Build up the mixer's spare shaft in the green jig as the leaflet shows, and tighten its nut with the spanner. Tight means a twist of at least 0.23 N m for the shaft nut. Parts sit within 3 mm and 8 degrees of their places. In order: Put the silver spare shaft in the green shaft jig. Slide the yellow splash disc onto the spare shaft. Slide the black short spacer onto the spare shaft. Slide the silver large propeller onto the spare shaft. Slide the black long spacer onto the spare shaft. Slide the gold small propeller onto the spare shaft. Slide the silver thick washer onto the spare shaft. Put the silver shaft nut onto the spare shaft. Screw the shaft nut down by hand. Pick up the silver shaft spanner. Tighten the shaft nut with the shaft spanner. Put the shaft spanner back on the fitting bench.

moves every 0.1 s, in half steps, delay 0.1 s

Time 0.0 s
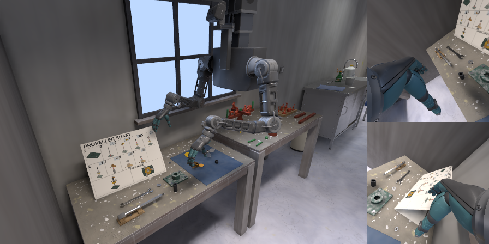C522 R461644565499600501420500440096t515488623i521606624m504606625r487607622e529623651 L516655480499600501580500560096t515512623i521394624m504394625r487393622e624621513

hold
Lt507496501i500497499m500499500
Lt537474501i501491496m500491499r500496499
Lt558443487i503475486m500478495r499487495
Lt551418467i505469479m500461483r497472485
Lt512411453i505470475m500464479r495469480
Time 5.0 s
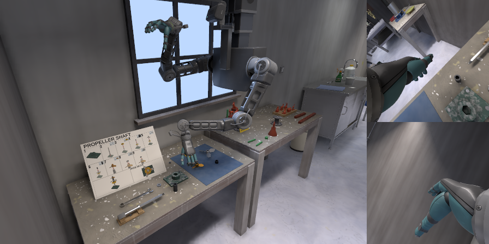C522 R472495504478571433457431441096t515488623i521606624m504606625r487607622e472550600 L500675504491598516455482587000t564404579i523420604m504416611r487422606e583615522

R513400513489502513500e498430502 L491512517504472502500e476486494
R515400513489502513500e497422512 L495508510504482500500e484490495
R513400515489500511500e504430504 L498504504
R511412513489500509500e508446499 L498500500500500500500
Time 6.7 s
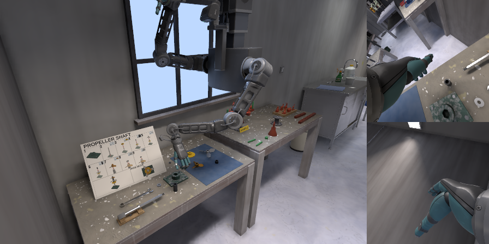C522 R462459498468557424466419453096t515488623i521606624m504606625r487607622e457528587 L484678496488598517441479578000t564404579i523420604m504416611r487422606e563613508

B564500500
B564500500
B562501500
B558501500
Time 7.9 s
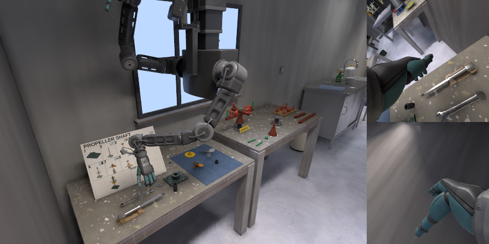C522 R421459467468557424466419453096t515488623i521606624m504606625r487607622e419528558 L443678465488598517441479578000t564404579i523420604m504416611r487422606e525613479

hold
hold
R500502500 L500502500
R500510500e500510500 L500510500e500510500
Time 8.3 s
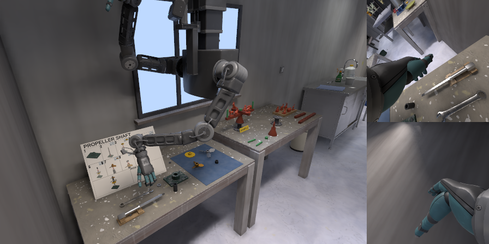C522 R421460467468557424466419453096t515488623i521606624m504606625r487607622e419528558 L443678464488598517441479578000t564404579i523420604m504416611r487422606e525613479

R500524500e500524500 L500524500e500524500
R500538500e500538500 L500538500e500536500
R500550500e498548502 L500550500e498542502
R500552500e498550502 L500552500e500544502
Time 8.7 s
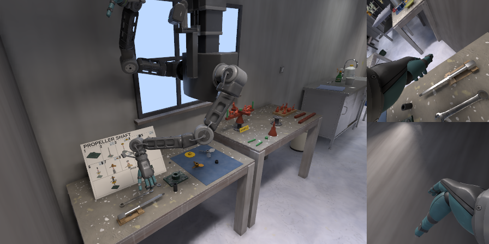C522 R421467467468557424466419453096t515488623i521606624m504606625r487607622e418536558 L443686464488598517441479578000t564404579i523420604m504416611r487422606e524620479

R500548500e500546500 L500546502e500542502
R500540500e500540500 L500540500e500540500
R500538500e500538500 L500538500e500540500
R500538500e500538500 L500538500e500540498
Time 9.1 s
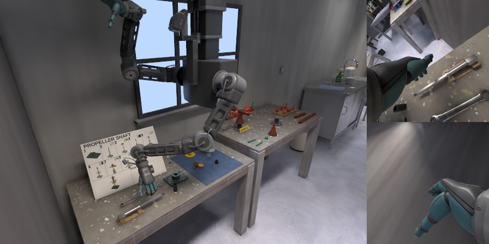C522 R421477467468557424466419453096t515488623i521606624m504606625r487607622e418545558 L443695464488598517441479578000t564404579i523420604m504416611r487422606e524629479

R500540500e500540500 L500540500e500542500
R500534500e502536498 L500534500e502542498
R500522500e504526496 L500522500e502536498
hold
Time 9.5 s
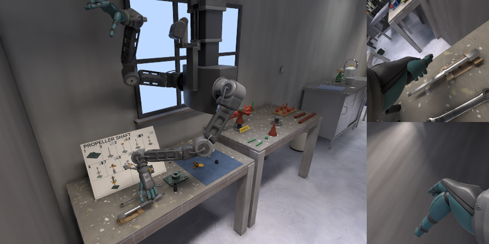C522 R421484467468557424466419453096t515488623i521606624m504606625r487607622e418553558 L443702465488598517441479578000t564404579i523420604m504416611r487422606e525638479

hold
hold
hold
hold
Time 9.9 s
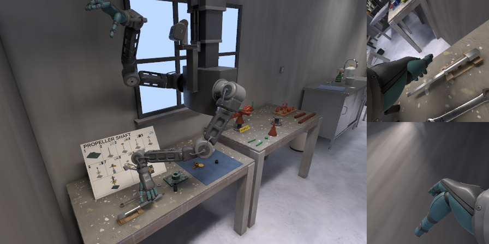C522 R421484467468557424466419453096t515488623i521606624m504606625r487607622e419553557 L443702464488598517441479578000t564404579i523420604m504416611r487422606e525638479

L500518498e499498492
L500538494e493494483
L501550490500502500500e491490483
L501550490e487488487
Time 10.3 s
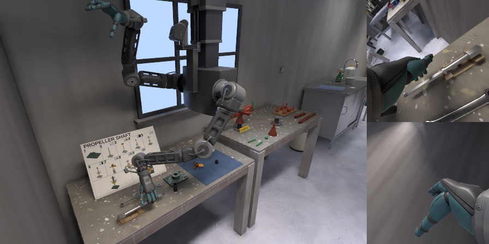C522 R421484467468557424466419453096t515488623i521606624m504606625r487607622e419553557 L443709463488598516441480578000t564404579i523420604m504416611r487422606e523637476

L500544496e487488489
L498534500e487488491
L496524504e486490497
L493518510e484490503
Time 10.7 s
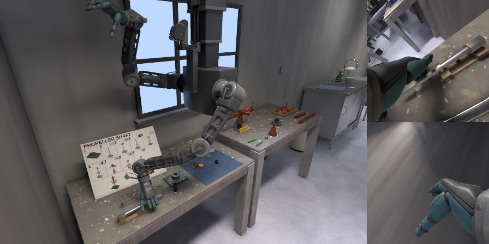C522 R421484467468557424466419453096t515488623i521606624m504606625r487607622e419553557 L443717463488598516442480579000t564404579i523420604m504416611r487422606e520634475

L491510515e483490507
L489502517e483490507
L489502517m500500501e486490505
L491502515e488492503
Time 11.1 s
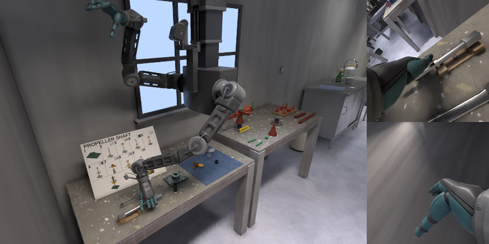C522 R421484467468557424466419453096t515488623i521606624m504606625r487607622e419553557 L441718466488598516442480579000t564404579i523420604m504416610r487422606e516632476

Lm501500502
L498502504
hold
hold
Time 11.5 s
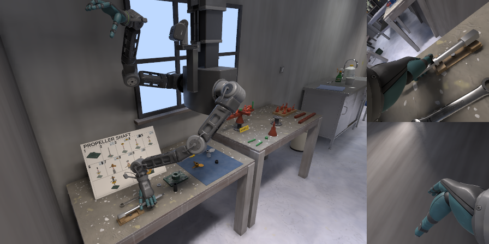C522 R421484467468557424466419453096t515488623i521606624m504606625r487607622e419553557 L440718467488598516441480578000t564404579i523420604m505416611r487422606e515631476

Li500513493r501514492
L500504500m500501500
L500504498i499512492r501513492e501496490
Li499503498m500507496r500503498e501494486
L500502498i500503497m500507496r500503497
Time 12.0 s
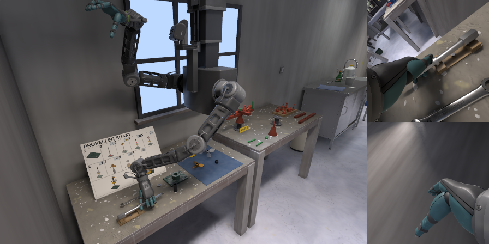C522 R421484467468557424466419453096t515488623i521606624m504606625r487607622e419553557 L440718466488598516441480578000t564404579i523433597m505417610r488436598e515631475

L500500500i500504497m500508496r500504497
Lt501501501m500507496e501494488
L502498496i500504496m500506496r500504496
Li500503497m500505497r500503497
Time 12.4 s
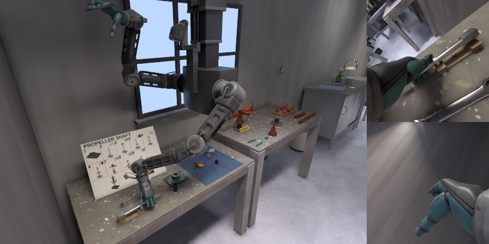C522 R421484467468557424466419453096t515488623i521606624m504606625r487607622e419553557 L441718466487598516442479578000t563404579i522436595m505427604r488440595e515630473

Li500504496m500506496r500503496e499492492
L500498498i500504496m500505496r500503496
L500498496m500505496r500503496
Li500503496m500505496r500503496
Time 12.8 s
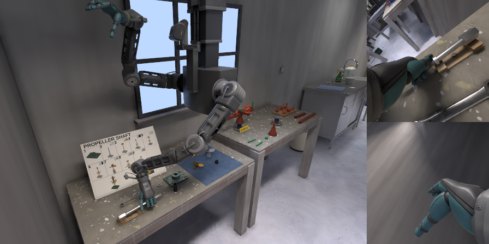C522 R421484467468557424466419453096t515488623i521606624m504606625r487607622e419553557 L441718465488598516441479578000t564404579i522441591m505434599r488443591e515629471

L500500498i500503496m500505495r500503496e501496492
L502498498i500503496m500505495r500503496e501496490
L502498496i500503496
Li500502496m500503496r501502497
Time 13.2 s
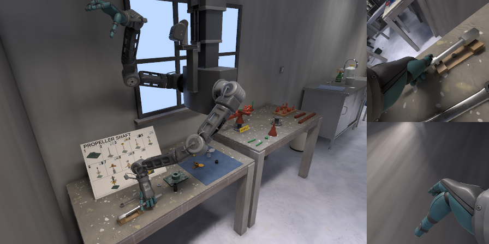C522 R421484467468557424466419453096t515488623i521606624m504606625r487607622e419553557 L441718465487598516441479578000t564404579i523444587m505440594r487447586e515629470

L500500498i500502496m500503496r501502497
L500498498i500502496m500503496r500502497
L502498498m500503496r500502497
L502498498i500502496m500502496r500502497
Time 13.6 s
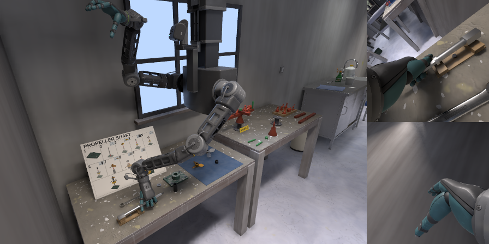C522 R421484467468557424466419453096t515488623i521606624m504606625r487607622e419553557 L442718465487598516441479578000t564404579i522447583m505443589r488449583e516629470

L502498498m500502496r500502497
L500498498i500502496m500502496r500502497
L500500498i500502496m500502496r500501497
L500500498m500502496r500501497
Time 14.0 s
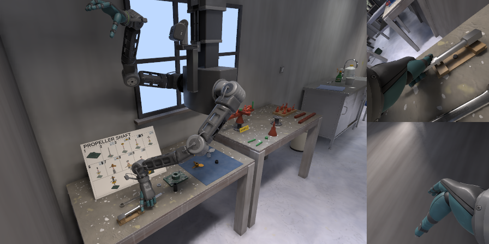C522 R421484467468557424466419453096t515488623i521606624m504606625r487607622e419553557 L442718464488598516441479578000t564404579i522449580m505446584r488451579e516629469

L500498498i500501496m500502496r500501497
L502498498i500501496m500501496r500501497
L502498498m500501496r500501497
L502500498i500501496m500501496r500501497
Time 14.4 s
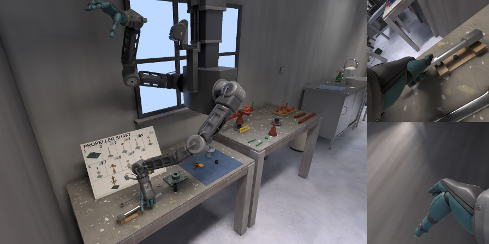C522 R421484467468557424466419453096t515488623i521606624m504606625r487607622e419553557 L442718464487598516441479578000t564404579i522450576m505448580r488452575e517629469

L502500498m500501496r500501497
Li500501496m500501496r500501497
L500498496m500501496r500501497
Li500501496m500501496r500501497
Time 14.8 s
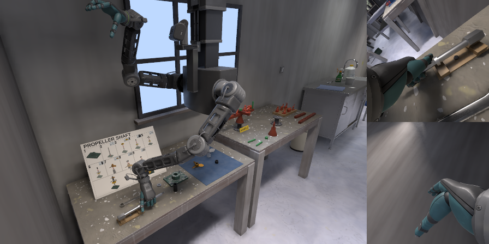C522 R421484467468557424466419453096t515488623i521606624m504606625r487607622e419553557 L443718463487598516441479578000t564404579i522451573m505450575r488453572e517630469

L502498498m500501496r500500497
L502498498i500500497m500500496r500500497
L502500498i500500497m500500496r500500497
Li500500497m500500496r500500497
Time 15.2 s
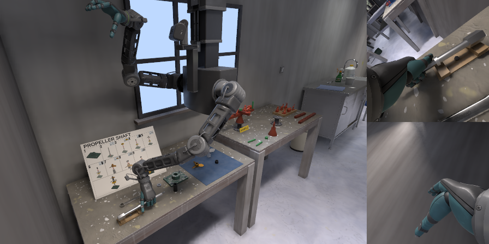C522 R421484467468557424466419453096t515488623i521606624m504606625r487607622e419553557 L443718463487598516441479578000t565404579i522452570m505451570r488454568e517630468

Li500500497r500500497
Li500500497m500500497r500500497
Li500500497m500500497r500500497
Li500500497m500500497r500500497
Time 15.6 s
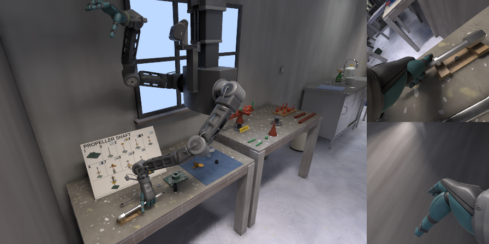C522 R421484467468557424466419453096t515488623i521606624m504606625r487607622e419553557 L443718463487598516441479578000t565404579i522452567m505451566r488453564e517630468

Li500500497m500500497
Li500500497m500499497r500500497
Li500500497m500499497
L500498500i500500497m500499497r500500497
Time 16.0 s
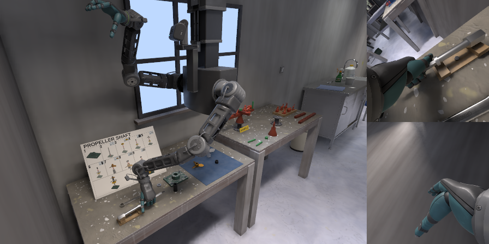C522 R421484467468557424466419453096t515488623i521606624m504606625r487607622e419553557 L443718463487598516441479578000t565404579i522452565m505451563r488453562e517630468

Li501500497m500499497
Lm500499497r500499498
Li500500497m500499497r500499498
Lm500499497r499499498
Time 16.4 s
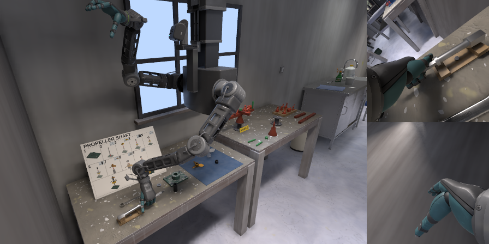C522 R421484467468557424466419453096t515488623i521606624m504606625r487607622e419553557 L443718463487598516441479578000t565404579i523453563m505452561r488453560e517630468

Li500499497m500499497r499499497
L500492500m500499497
L500484500i500499497m500499497r500499497
L500474500m500499497r500499497
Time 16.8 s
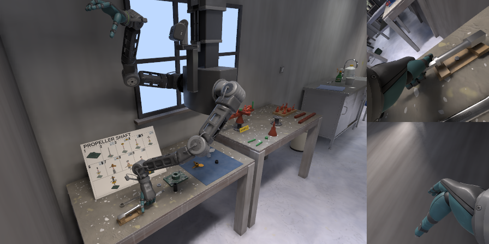C522 R421484467468557424466419453096t515488623i521606624m504606625r487607622e419553557 L443717463488598517441479578000t564404579i523453561m505453559r487454558e518630467

L500464500i500499497m500499497r500499497
L500452498m500499497r500499497
L500442498t499500500i500499497m500499497
L498442500t496498499m500499497r500499497
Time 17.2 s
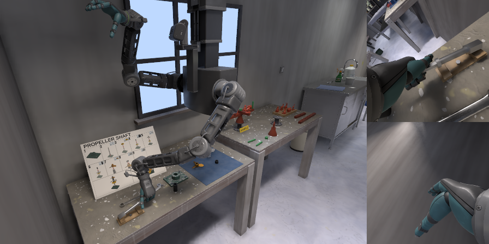C522 R421484467468557424466419453096t515488623i521606624m504606625r487607622e419553557 L444709463488598517441479578000t564404580i523453560m505454556r488455556e521629463

L498450500t495497499m500499497
L498466498t494497499i500499497m500499497
L498484496t495498499r500499497
L498494500
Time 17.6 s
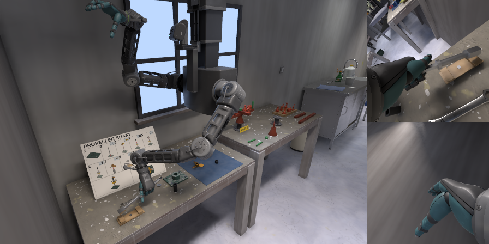C522 R421484467468557424466419453096t515488623i521606624m504606625r487607622e419553557 L443700463488598517441479578000t559401579i523453558m505455554r488456554e522629461

Lt497499499i500499497
L498498500498500502500r500499497
Lt498499500 B497500500
B488500500
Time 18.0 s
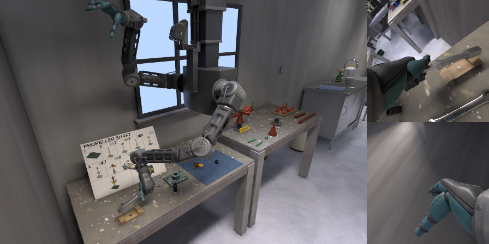C522 R421484467468557424466419453096t515488623i521606624m504606625r487607622e419553558 L443700463488598517441479578000t555400578i523454557m505456553r488457551e522629461

L502498500498500502500r500499498 B476500500
Lr500499498 B464499500
B454499500
Lr499499498 B446500500
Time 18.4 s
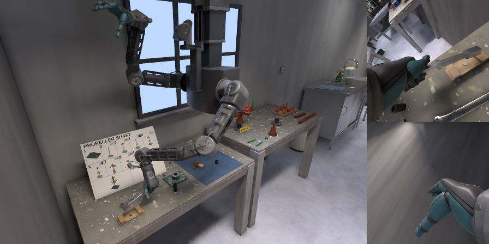C522 R430484474468557424466419453096t515488623i521606624m504606625r487607622e430553566 L452700470488598517441479578000t554400578i523454557m505456553r488457550e533629470

Lr499499498 B440500500
L502498500498500502500 B436500501
Lr500498498 B435500501
Lr500498498 B437500500
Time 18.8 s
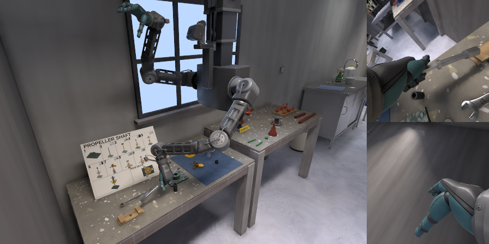C522 R451484490468557424466419452096t515488623i521606624m504606625r487607622e452553583 L474700486488598517441479578000t554400578i523454557m505456553r487458549e555629486

B442500500
Lr500498498 B448500500
B457500500
B467500500
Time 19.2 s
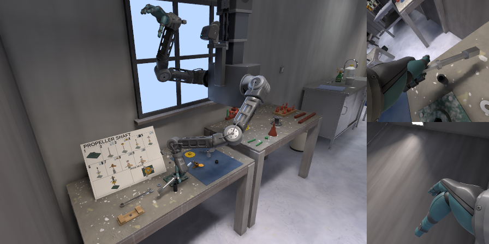C522 R471484505468557424466419452096t515488623i521606624m504606625r487607622e470553597 L493700501488598517441479578000t554400578i523454557m505456553r488458547e573629500

B479500500
B491500500
hold
hold
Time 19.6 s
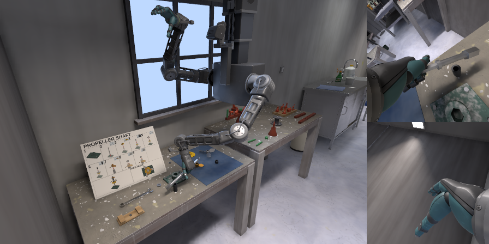C522 R477484509468557424466419453096t515488623i521606624m504606625r487607622e474553600 L500701506488598517441479578000t554400578i523454557m505456553r488458547e578629503

hold
hold
hold
hold
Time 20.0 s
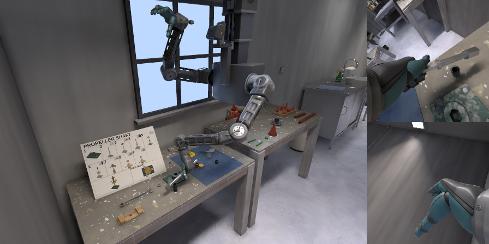C522 R477484509468557424466419453096t515488623i521606624m504606625r487607622e474553600 L499700505488598517441479578000t554400578i523454557m505456553r488458547e578629503

L496492500500510498500
L492486499502522494500
L488480499503530492500
L488480499503532490500
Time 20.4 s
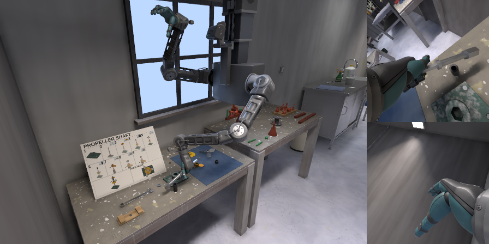C522 R477484509468557424466419453096t515488623i521606624m504606625r487607622e474553600 L498699505493598519449480584000t554400578i523454557m505456553r488458547e576627502

L488480501503534488500
L488478499503534488500
L488478501501536488500
L488480499501536488500
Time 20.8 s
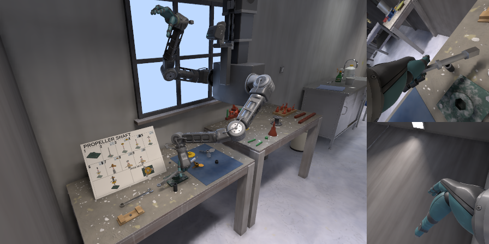C522 R477484509468557424466419453096t515488623i521606624m504606625r487607622e474553600 L497695506508597522470481594000t554400578i523454557m505456553r488458547e573624501

L488480501501534488500
L486478501499534490500
L486478503499534490500
L486480505499534490500
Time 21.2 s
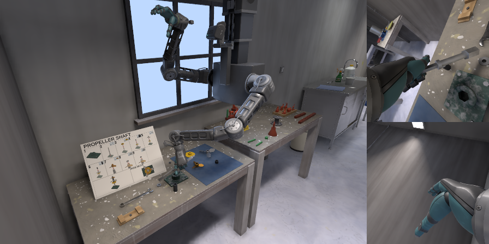C522 R477484509468557424466419453096t515488623i521606624m504606625r487607622e474553600 L495691506523596518494482598000t554400578i523454557m505456553r488458547e569620501

L488480503497534490500e482480495
L488480503497534490500
L488480503497536490500
L488480505497536490500
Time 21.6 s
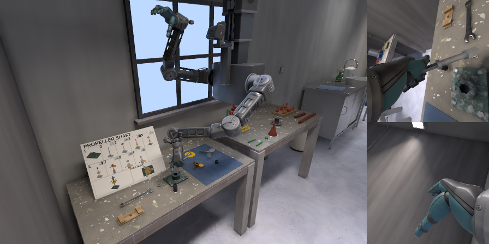C522 R477484509468557424466419453096t515488623i521606624m504606625r487607622e474553600 L493687506536593509518483597000t554400578i523454557m505456553r488458547e565616501

L488478505495534490500
L488478503493534489500
L490480503493534491500
L490480505493534491500
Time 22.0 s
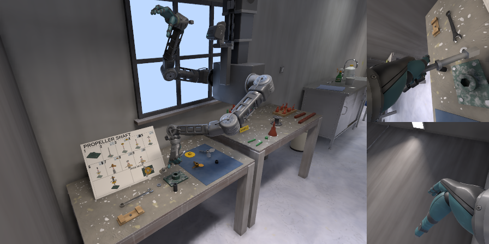C522 R477484509468557424466419453096t515488623i521606624m504606625r487607622e474553600 L491683507545589494541485590000t554400578i523454557m505456553r488458547e563613501

L490480505493534491500
L488480505493534491500
L490480505492534493500
L492480505492534493500e495484488
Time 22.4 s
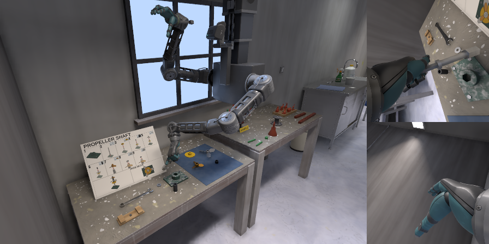C522 R477484509468557424466419453096t515488623i521606624m504606625r487607622e474553600 L489679507549584477562486577000t554400578i523454557m505456553r488458547e562611500

L492480505490536493500e493480487
L490480505490536493500
L492480505490534495500
L494480506490534495500
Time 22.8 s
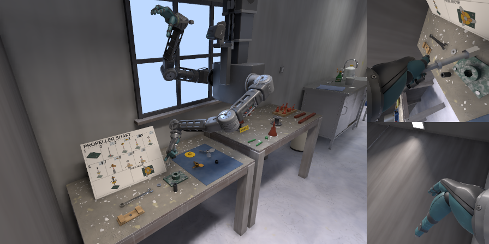C522 R477484509468557424466419453096t515488623i521606624m504606625r487607622e474553600 L487675508545579458579486559000t554400578i523454557m505456553r488458547e561607498

L492480505488534497500
L492480505488534497500
L494480506488534497500
L494480504490534497500
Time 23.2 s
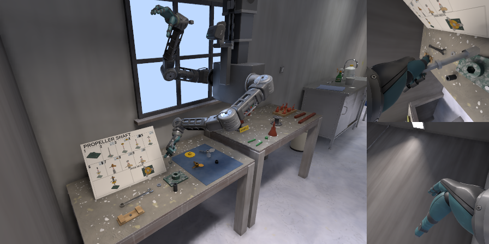C522 R477484509468557424466419453096t515488623i521606624m504606625r487607622e474553600 L485671508535572440591488539000t554400578i523454557m505456553r488458547e561604494

L494480506488534499500e501476480
L494480506488534499500e502474478
L494482504488534501500e506476476
L496482504490534501500
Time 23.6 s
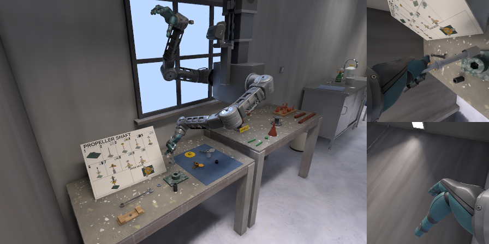C522 R477484509468557424466419453096t515488623i521606624m504606625r487607622e474553600 L483667509519564426598489515000t554400578i523454557m505456553r488458547e562599490

L496482504490534501500
L496484504488534503500
L494488502488534503500
L494492502488534503500
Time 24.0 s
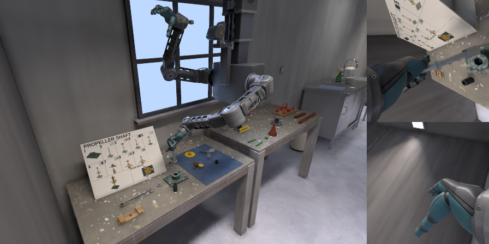C522 R477484509468557424467419453096t515488623i521606624m504606625r487607622e474553600 L482663509497556417599490490000t554400578i523454557m505456553r488458547e564595485

L494496502490534505500
L496502504490536505500e511482481
L496508502489536507500
L494510502489534507500
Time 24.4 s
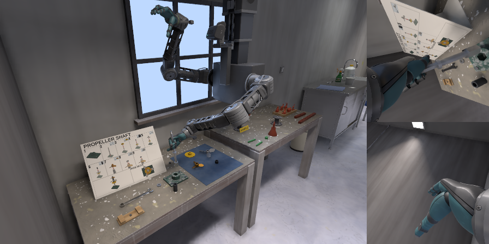C522 R477484509468557424466419453096t515488623i521606624m504606625r487607622e474553600 L480663509474547416593491465000t554400578i523454556m505456553r488458547e567592481

L494512500492528505500
L494510500496522506500
L496504500498512504500
hold
